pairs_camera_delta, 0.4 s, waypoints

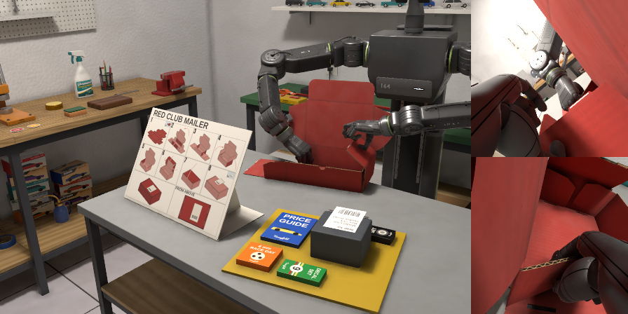R 247 20 1664, 26 77 58, 72 24 -65, 0, tips -1 47 98, 18 38 102, 7 49 105, -9 36 47, -18 36 42. L 372 -44 1517, -44 72 53, 78 60 -17, 25, tips 13 -13 90, 13 -66 92, 5 -36 63, -8 -34 56, -18 -33 50. Base. Camera 645, -4 -93 -36

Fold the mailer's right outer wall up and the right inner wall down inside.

R: position x=+0 y=+8 z=+4 rotation rx=+0.4 ry=+0.1 rz=-0.3 thumb thumb_x=+19 thumb_y=+27 thumb_z=-19 index index_x=-3 index_y=-12 index_z=-7 middle middle_x=-3 middle_y=-23 middle_z=-14 ring ring_x=+0 ring_y=+0 ring_z=+0 little little_x=+0 little_y=+0 little_z=+0 | L: position x=+27 y=-26 z=-29 rotation rx=-1.1 ry=-2.0 rz=-2.9 grip=-1 thumb thumb_x=+0 thumb_y=-1 thumb_z=+0 index index_x=+0 index_y=+0 index_z=+0 middle middle_x=+0 middle_y=+0 middle_z=+0 ring ring_x=+0 ring_y=+0 ring_z=+0 little little_x=+0 little_y=+0 little_z=+0 | base forward=+0 left=+0 turn_left=+0.0
